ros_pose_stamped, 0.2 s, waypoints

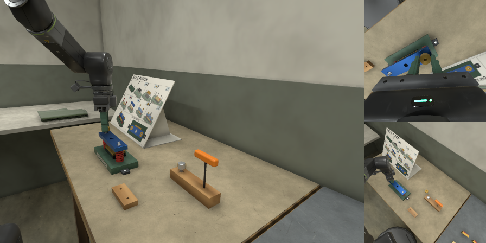R 364 453 105, 0 0 -100, 17 98 0, 28. Base. Camera 330 -331 342, 38 88 -28, 92 -39 2
pose: {position: {x: 0.3636, y: 0.4526, z: 0.1050}, orientation: {x: 0.087, y: 0.996, z: 0.001, w: 0.002}}
gripper: {position: 0.0283}
base: {forward: 0.0000, left: 0.0000, turn_left: 0.000}

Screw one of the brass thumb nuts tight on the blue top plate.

pose: {position: {x: 0.3629, y: 0.4527, z: 0.1035}, orientation: {x: 0.346, y: 0.938, z: 0.000, w: 0.002}}
gripper: {position: 0.0003}
base: {forward: 0.0000, left: -0.0001, turn_left: 0.000}
